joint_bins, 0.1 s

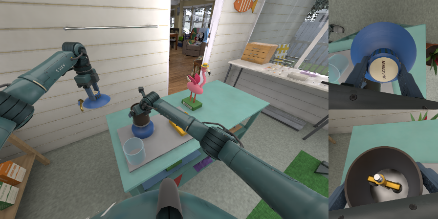R joints 61 -10 -60 53 -140 54 9, 616 171 177, 49 48 -73, 70 -71 0, 110. L joints 85 38 -63 51 -109 106 107, 594 378 299, 0 1 -100, 99 13 0, 52. Torso joints 465. Base. Camera 115 3 604, 77 2 -63, 3 -100 0

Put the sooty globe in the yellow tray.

128 128 128 128 128 128 128 222 128 128 128 128 128 128 128 98 128 128 128 128
